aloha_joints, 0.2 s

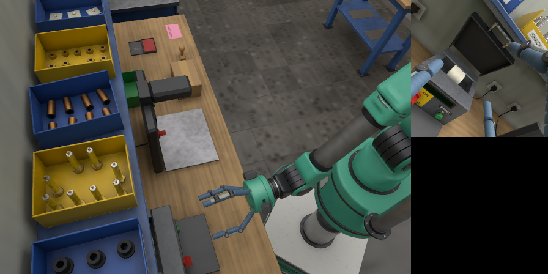R joints -50 -13 50 117 1 -58 90, 483 529 351, 65 75 -11, 8 8 99, 128. Torso joints 166. Camera 366 821 1234, 23 -50 -84, -87 -49 5
[-0.866, -0.224, 0.881, 2.039, 0.011, -1.013, 1.576, 1.00, 0.166]

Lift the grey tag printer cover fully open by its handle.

[-0.869, -0.251, 0.850, 2.071, 0.015, -0.927, 1.572, 1.00, 0.166]
